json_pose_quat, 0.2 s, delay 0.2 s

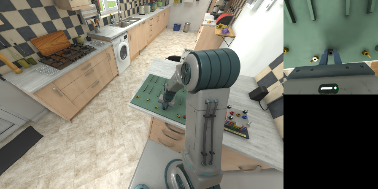R 437 190 26, 0 -1 -100, -4 -100 1, 18. Base. Camera -6 183 670, 59 27 -76, 42 -91 0
{"arm": {"position": [0.437, 0.190, 0.026], "rotation": [0.003, 1.000, -0.020, -0.001], "gripper": 0.018}, "base": [0.000, 0.000, 0.000]}

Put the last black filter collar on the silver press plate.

{"arm": {"position": [0.441, 0.167, 0.067], "gripper": 0.007}}
